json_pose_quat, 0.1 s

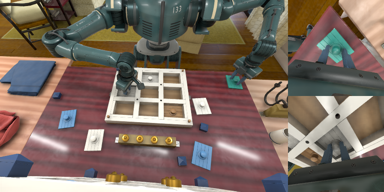R 351 -159 47, -6 -14 -99, 91 -41 0, 23. L 230 441 23, 0 0 -100, 86 51 0, 38. Base. Camera 732 -32 599, -54 -5 -84, -7 100 -2
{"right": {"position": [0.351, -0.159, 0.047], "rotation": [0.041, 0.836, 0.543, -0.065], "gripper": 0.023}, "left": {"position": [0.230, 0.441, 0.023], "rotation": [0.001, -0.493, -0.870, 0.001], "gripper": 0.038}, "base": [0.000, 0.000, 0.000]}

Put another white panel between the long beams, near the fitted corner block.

{"right": {"position": [0.351, -0.159, 0.041], "gripper": 0.000}}
